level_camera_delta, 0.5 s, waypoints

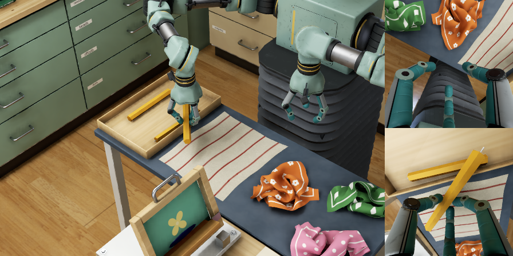R -73 1245 1446, 0 100 1, 100 0 3, 19, tips 0 -22 146, 11 10 143, -12 10 143. L 260 1124 1317, 1 100 0, -96 1 -29, 60, tips 0 38 147, 33 -19 147, -32 -19 147. Base. Camera 1324, -3 66 75, 100 5 0

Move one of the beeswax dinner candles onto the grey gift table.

R598515450500440500485t500511496i496494497m504494497 L500500500500500500501t500500501i500500500m500500500 B500500500
